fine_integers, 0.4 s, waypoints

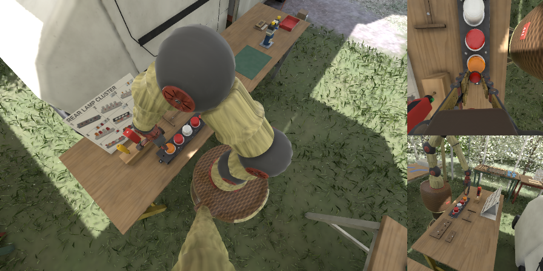R 366 178 127, 0 -2 -100, -97 -23 0, 30. Base. Camera 21 159 897, 31 -24 -92, -60 -80 0
36603,17819,12694,24530,-19430,218,2973,0,0,0

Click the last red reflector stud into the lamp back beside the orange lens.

35385,21098,11056,24597,-19502,-8,33,-3,-10,0
